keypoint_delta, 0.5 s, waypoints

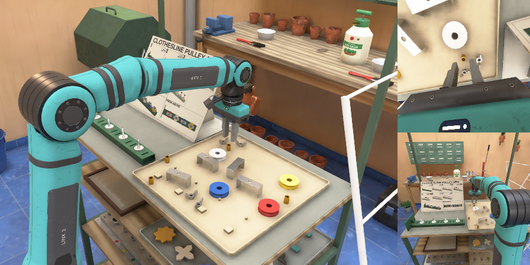R 112 606 1054, 0 100 0, -66 0 75, 27. Camera 667, 1 49 87, 100 -2 0

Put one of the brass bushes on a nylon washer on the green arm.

R499533500
